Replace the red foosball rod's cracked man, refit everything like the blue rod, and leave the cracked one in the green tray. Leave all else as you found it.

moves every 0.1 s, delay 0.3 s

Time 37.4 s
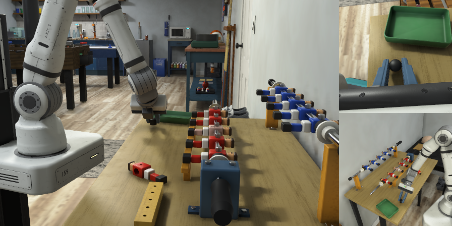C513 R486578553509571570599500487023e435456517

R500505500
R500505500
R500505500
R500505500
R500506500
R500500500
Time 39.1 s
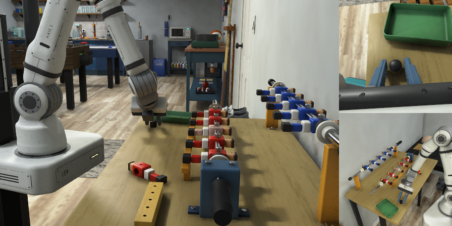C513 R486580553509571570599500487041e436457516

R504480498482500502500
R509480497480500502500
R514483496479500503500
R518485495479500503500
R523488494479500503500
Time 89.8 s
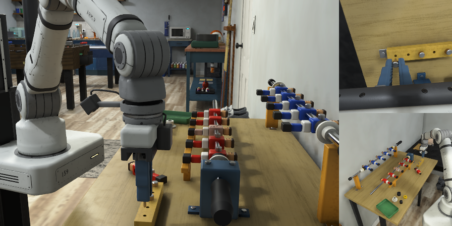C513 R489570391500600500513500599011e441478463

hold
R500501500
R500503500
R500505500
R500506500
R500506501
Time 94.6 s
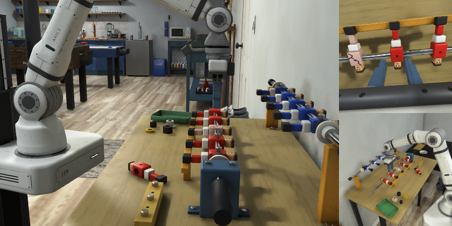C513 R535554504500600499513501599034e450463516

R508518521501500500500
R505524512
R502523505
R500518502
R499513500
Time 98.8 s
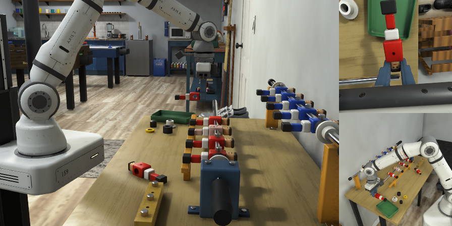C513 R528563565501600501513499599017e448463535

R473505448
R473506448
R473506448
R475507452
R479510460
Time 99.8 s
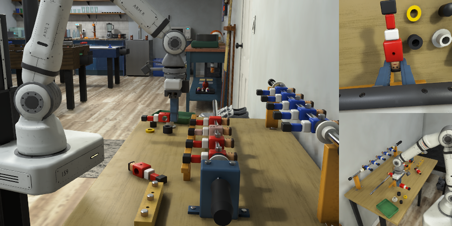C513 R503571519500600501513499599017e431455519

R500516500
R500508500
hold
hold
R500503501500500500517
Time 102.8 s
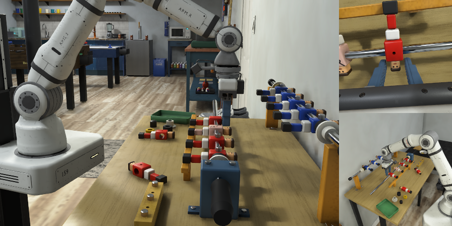C513 R540567499500600500513500599034e457467512

R499500500500500500466
hold
hold
hold
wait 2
R501500505
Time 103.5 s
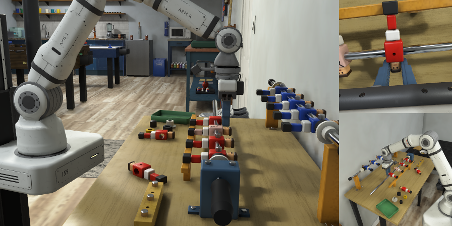C513 R540567499500600500513500599018e457467512

R502500513
R503500526
R504500538
R505500547
R505500552
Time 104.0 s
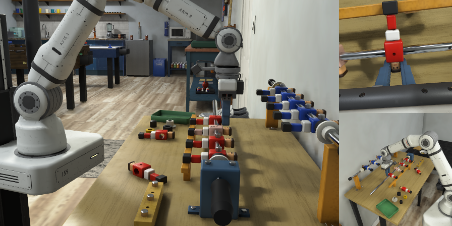C513 R540567504500600500513500599017e457467514

R506500554
R506500555
R505500555
R505500555
R505500554
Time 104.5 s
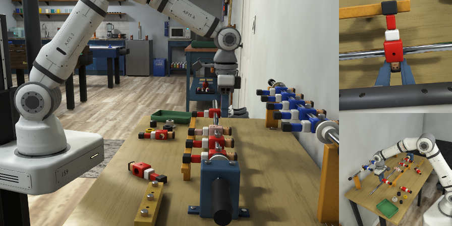C513 R544567532500600499513501599017e460469524

R505500554
R505500554
R505500554
R505500551
R504500546
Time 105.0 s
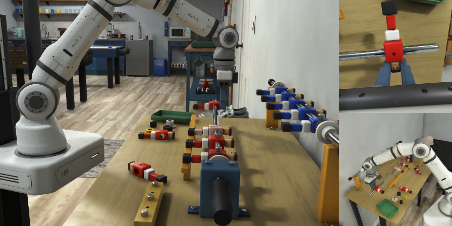C513 R547567556500600499513501599017e463473535

R501498537
R495496528
R486492517
R475487507
R470486497
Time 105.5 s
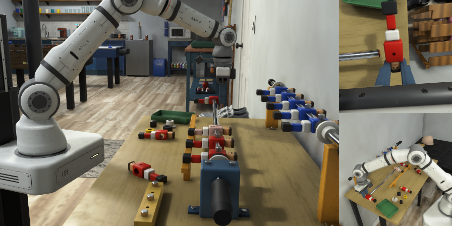C513 R548567577501600500513500599017e466478545

R470489488500500501500
R474495476
R477500463
R477503452
R477504447500500500500
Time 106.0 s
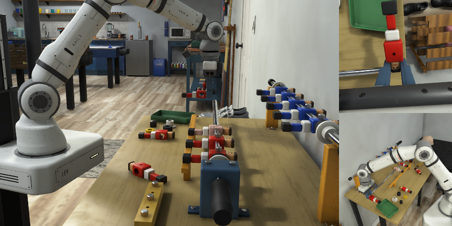C513 R535562575500600500513500599017e455468542

R476505445
R476504445
R476505444
R476505444
R476505444
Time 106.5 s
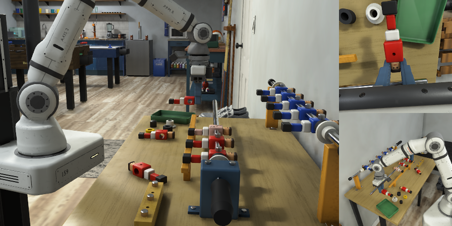C513 R523564550500600501513499599017e443460530

R476504445
R476505445
R476505445
R478506449
R481509456
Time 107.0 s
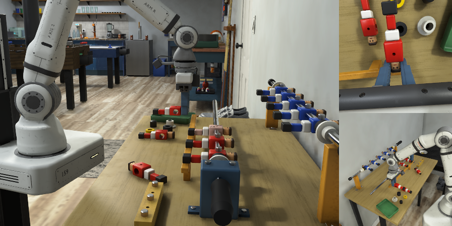C513 R510566522500600501513499599017e433455520

R486515467499500500500
R490522477
R495526486
R498527494
R500523498
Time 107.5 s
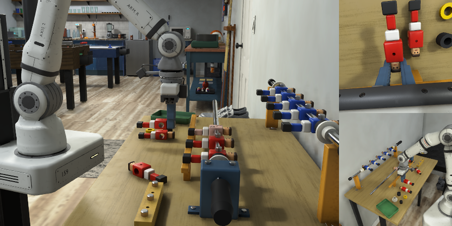C513 R500573503500600500513500599017e430455515

R500516500
R500508500
hold
hold
R500503500500500500517
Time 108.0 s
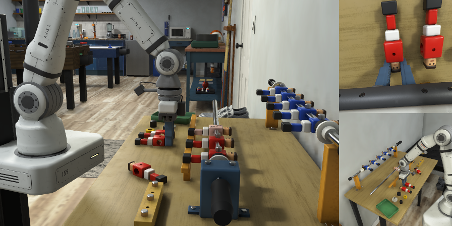C513 R500582501500600500512500599017e436457514

R500502500
R500500500
R500495501
R500488500
R501479499
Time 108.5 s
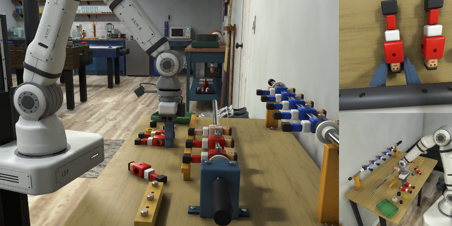C513 R500583501500600500512500599034e436457513

R504467497
R508458495
R515456490
R521460485
R529468480
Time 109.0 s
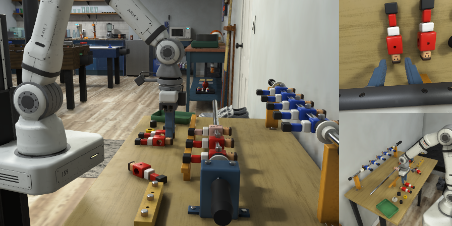C513 R501570500500600500513500599034e429455515

R536476476
R541484473
R544491470
R544496471
R541500472
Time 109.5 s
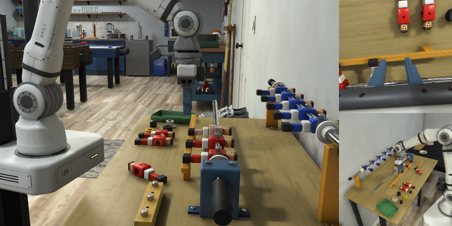C513 R517555489500600500513500599034e435457511

R533505478
R524510483500500499500
R515518490
R509523494
R504522498
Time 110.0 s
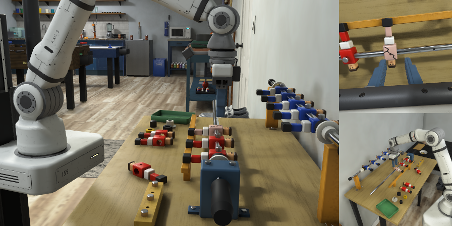C513 R535556476500600500513500599034e452465504

R501517499
R500512500
R500510500
R500506500
hold
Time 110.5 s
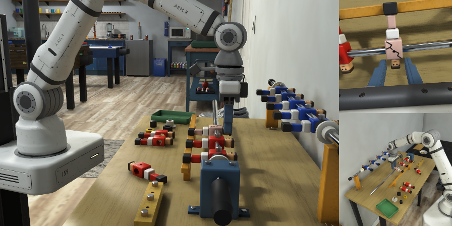C513 R537565475500600500513500599034e457468502

hold
R500500500500500500466
hold
hold
hold
hold
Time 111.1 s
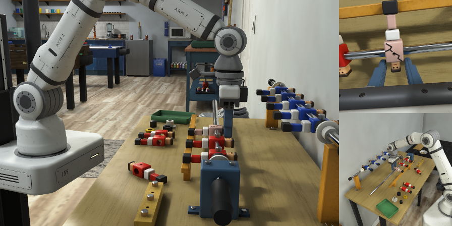C513 R537567475500600500513500599032e457469502

hold
R500499502
R500499511
R502500523
R503500539
R505500551
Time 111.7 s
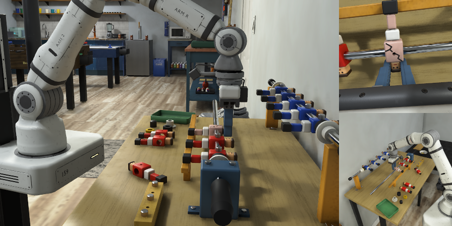C513 R537567476500600500513500599017e457469502

R505500559
R506500562
R506500562
R506500562
R506500561
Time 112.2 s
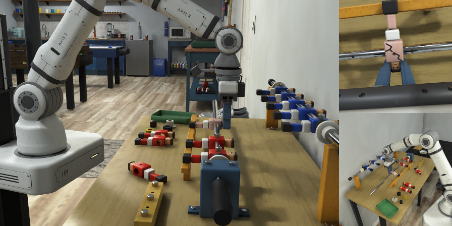C513 R540567498500600499513501599017e457467513

R506500561
R506500562
R505499562
R505499561
R505500561501500501500
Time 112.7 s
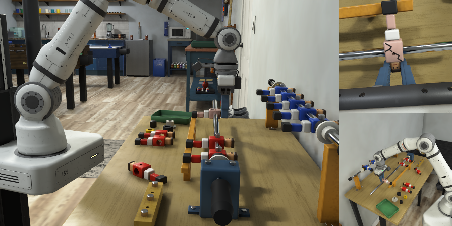C513 R544567528500600499513501599017e460469525

R506500562
R506500561
R505499556
R504499549
R498499536
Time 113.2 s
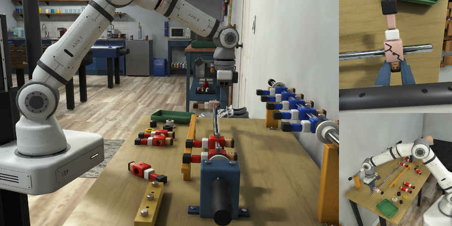C513 R548567562499600500513500599017e465474538

R491498524
R479495512
R469494504
R458496496500504500500
R452499489500508500500
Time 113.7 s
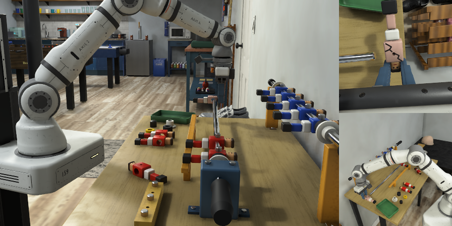C513 R547567579500600500513500599017e464476546

R450502483500510500500
R452504480500511501500
R461508482500510501500
R471512486500509501500
R482520491
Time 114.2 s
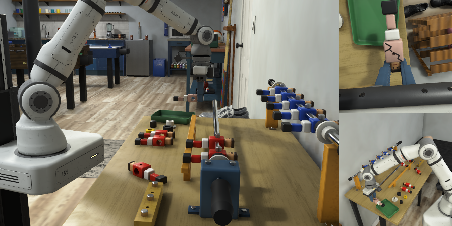C513 R525566575501600500523499597017e447464540

R489525495
R495527498
R498524500
R500518500
R500512500
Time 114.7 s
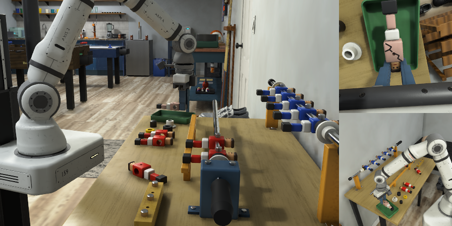C513 R513576570500600500533500594017e445462539

R500505500
hold
hold
R500502500500501500517
R500501500
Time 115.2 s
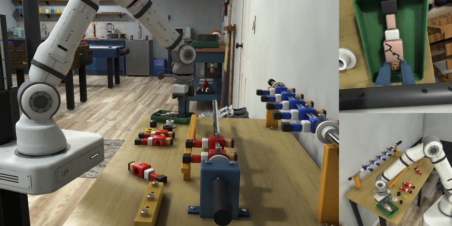C513 R513581570500600500533500595017e447464540

R500500500
R500497500
R499488499
R499479496500499500500
R497474490500497500500
R496475484500493500500
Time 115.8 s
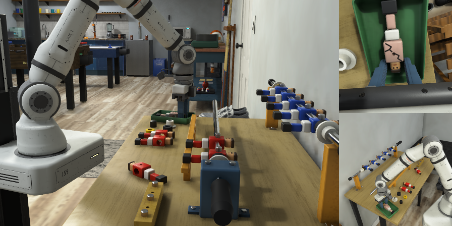C513 R513581570500600500533500594034e446463540

R494481479500488500500
R494488476500483500500
R493494473500480500500
R492497470500479499500
R491499467499479499500
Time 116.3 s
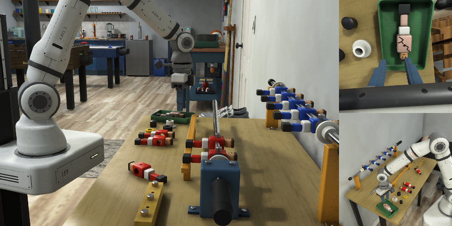C513 R511570563500600500522500598034e439459534

R490500466499479500500
R491500466499479500500
R491500466500479500500
R491499466500479500500
R490500466500479500500
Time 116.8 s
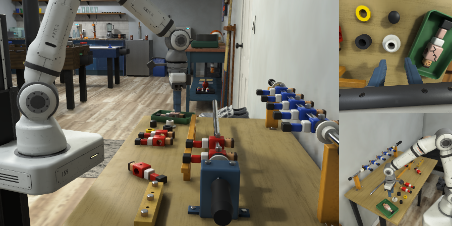C513 R506569548500600500485500599034e432456527

R491500466499479500500
R491500466499479500500
R491500466499479500500
R491500466500479499500
R491500467500479499500
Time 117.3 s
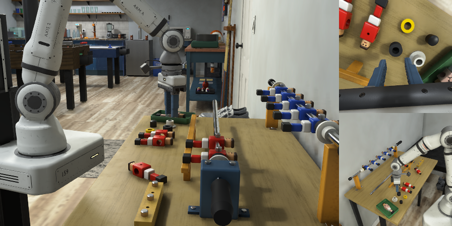C513 R501569529500600500447500585034e427454522

R491499467499479500500
R491500466499479500500
R491500466499479500500
R491500466500479500500
R490500466499479500500
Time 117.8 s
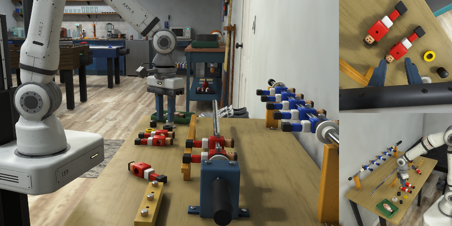C513 R496569514500600500423500563034e422453518

R490500466499479500500
R491500466499479500500
R491499466500479500500
R491500466500479500500
R491500466499479500500
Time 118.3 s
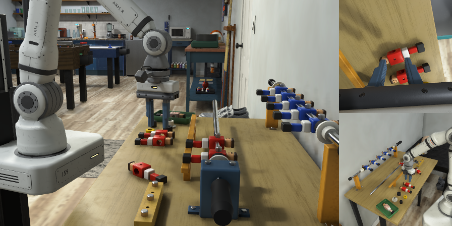C513 R491569497500600500405500531034e420452515

R491500466499479500500
R491500466499479500500
R490500466499479499500
R491500466499479499500
R491499466500479500500
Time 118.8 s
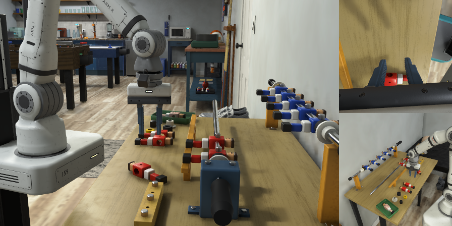C513 R485569478500600500400500492034e420453511

R491500466500479501500
R490500467499479500500
R491501468499479499500
R492503472499480500500
R495510479499482501500
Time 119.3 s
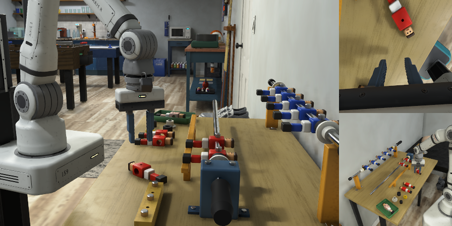C513 R481569463500600501408500460034e421454506

R498513489498485501500
R499511497499491501500
R500504500
hold
hold
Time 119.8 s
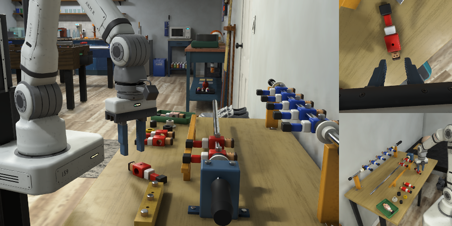C513 R478573453499600499425499434034e424455501

hold
R500504498501504499500
R501509498501507499500
R501515498501506499500
R501517500500503500500
R500516500
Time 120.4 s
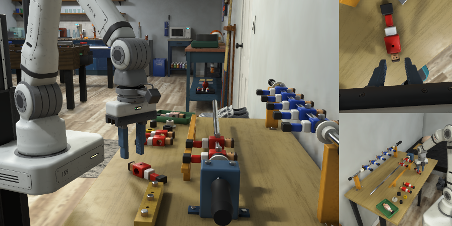C513 R478574452500600500424500435034e425456500

R500514500
R500508500
hold
hold
R500500500500501500466
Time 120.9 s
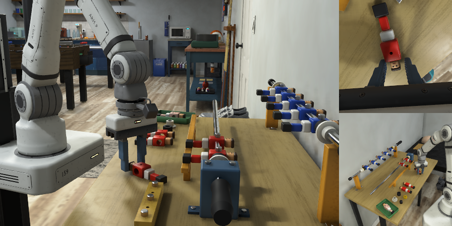C513 R478582452500600500421500438034e429457496

R500500500
hold
hold
hold
hold
R500498500
